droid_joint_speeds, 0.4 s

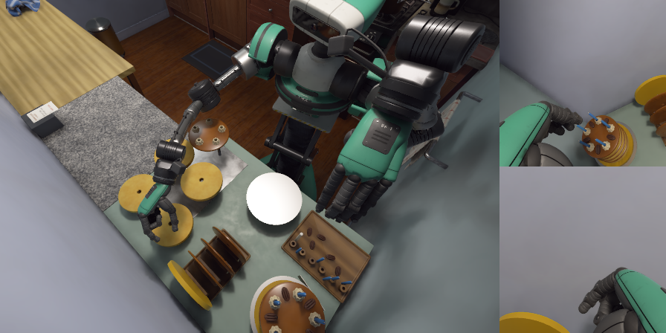R joints 77 25 -49 63 45 -49 65, 768 -128 249, 39 58 -72, 90 -40 17, 22, tips 15 22 125, 15 72 126, 7 44 74, -10 40 66, -21 39 60. L joints 119 21 -48 56 57 -111 24, 562 188 534, 0 0 -100, -100 0 0, 96, tips 15 12 123, 21 -106 124, 4 -106 125, -13 -107 122, -28 -104 102. Torso joints 276. Base. Camera 790 142 887, -44 -24 -87, -50 87 1

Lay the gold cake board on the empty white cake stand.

[-0.12, -0.41, 0.04, -0.79, -0.29, 0.85, 0.09, 0.78, 0.000, 0.000, 0.000, 0.000, 0.000, 0.000, 0.000, 0.000, 0.000, 0.000, 0.000, 0.000, 0.000, 0.000, 0.000, 0.00, 0.00, 0.00, 0.01, 0.00, 0.00, 0.00, 0.00, 0.000, 0.000, 0.000, 0.000, 0.000, 0.000, 0.000, 0.000, 0.000, 0.000, 0.000, 0.000, 0.000, 0.000, 0.000, 0.000, 0.000, 0.000, 0.000]
